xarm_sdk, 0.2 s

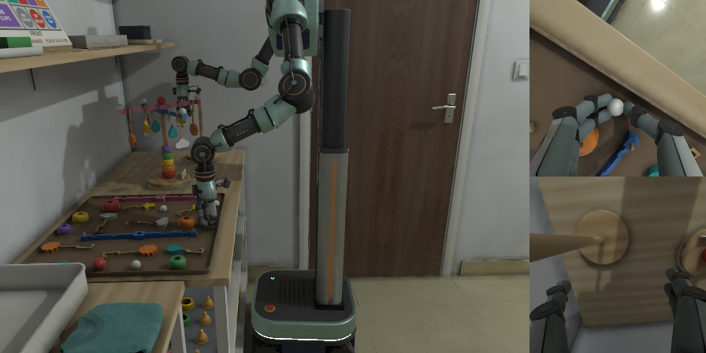R 542 -218 1038, 0 0 -100, 0 100 0, 126, tips 0 -75 146, 12 74 147, -12 74 147. L 305 494 841, 0 0 -100, -57 82 -1, 12, tips 0 14 145, 12 -15 146, -12 -15 146. Base. Camera 39 1633 1390, 7 -94 -33, -100 -7 -2
right.set_servo_cartesian([541.9, -217.5, 1037.9, -179.9, -0.1, -180.0])
right.set_gripper_position(850)
right.move_thumb(0.0, -74.9, 145.6)
right.move_index(11.5, 73.6, 146.7)
right.move_middle(-11.5, 73.6, 146.7)
left.set_servo_cartesian([304.8, 494.3, 840.6, -179.7, 0.0, -145.2])
left.set_gripper_position(84)
left.move_thumb(0.0, 14.3, 144.8)
left.move_index(11.5, -15.4, 146.0)
left.move_middle(-11.5, -15.1, 146.1)
base.move(0.0, 0.0, 0.0)

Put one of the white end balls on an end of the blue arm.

right.set_servo_cartesian([541.7, -217.5, 1037.9, -179.9, 0.0, -180.0])
left.set_servo_cartesian([304.9, 494.7, 847.3, -179.7, 0.0, -145.2])
left.set_gripper_position(2)
left.move_thumb(0.0, 4.1, 140.8)
left.move_index(11.5, -7.2, 143.2)
left.move_middle(-11.5, -6.7, 143.3)
